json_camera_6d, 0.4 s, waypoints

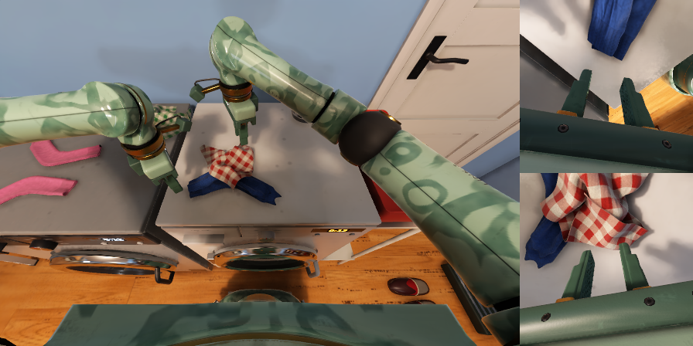R -52 -104 484, -1 58 81, -39 -75 54, 32. L -219 23 443, 1 59 81, 55 67 -50, 36. Base. Head 0 54. Camera 1295, 0 -58 -81
{"right": {"position": [-0.052, -0.104, 0.484], "rotation": [-0.922, 0.309, -0.234, -0.388, -0.751, 0.535], "gripper": 0.032}, "left": {"position": [-0.219, 0.023, 0.443], "rotation": [0.834, -0.452, 0.316, 0.551, 0.670, -0.498], "gripper": 0.036}, "base": [0.000, 0.000, 0.000], "head": [0.000, 0.948]}

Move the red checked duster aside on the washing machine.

{"right": {"position": [-0.081, -0.085, 0.482], "rotation": [-0.666, 0.600, -0.444, -0.746, -0.547, 0.380], "gripper": 0.029}, "left": {"position": [-0.232, 0.028, 0.424], "rotation": [0.643, -0.622, 0.447, 0.766, 0.514, -0.387], "gripper": 0.040}, "base": [0.000, 0.000, 0.000], "head": [0.001, 0.947]}
